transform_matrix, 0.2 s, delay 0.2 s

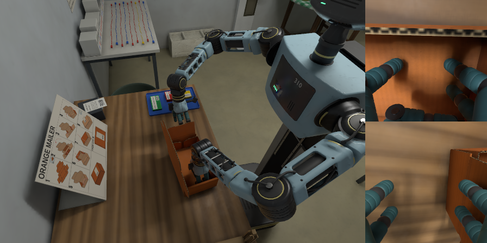R 456 -183 98, -4 28 -96, -14 95 29, 75, tips 19 -45 131, 19 46 131, -19 45 131, -19 -45 131. L 429 63 19, 1 -4 -100, -16 99 -4, 46, tips 19 28 131, 19 -34 131, -19 21 85, -19 34 132. Base. Camera 581 470 897, -13 -63 -76, -98 19 0
right matrix: -0.989 -0.145 -0.041 0.456 -0.151 0.947 0.282 -0.183 -0.002 0.285 -0.958 0.098; gripper: 0.075; thumb: 0.019 -0.045 0.131; index: 0.019 0.046 0.131; middle: -0.019 0.045 0.131; ring: -0.019 -0.045 0.131
left matrix: -0.987 -0.162 0.011 0.429 -0.162 0.986 -0.044 0.063 -0.004 -0.045 -0.999 0.019; gripper: 0.046; thumb: 0.019 0.028 0.131; index: 0.019 -0.034 0.131; middle: -0.019 0.021 0.085; ring: -0.019 0.034 0.132
base: 0.000 0.000 0.000

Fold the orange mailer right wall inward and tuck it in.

right matrix: -0.989 -0.142 -0.051 0.451 -0.151 0.928 0.341 -0.144 -0.001 0.345 -0.938 0.104; gripper: 0.076; thumb: 0.019 -0.046 0.131; index: 0.019 0.046 0.130
left matrix: -0.987 -0.158 0.006 0.429 -0.159 0.985 -0.066 0.063 0.004 -0.067 -0.998 0.011; gripper: 0.047; thumb: 0.019 0.029 0.132; middle: -0.019 0.021 0.084; ring: -0.019 0.034 0.133
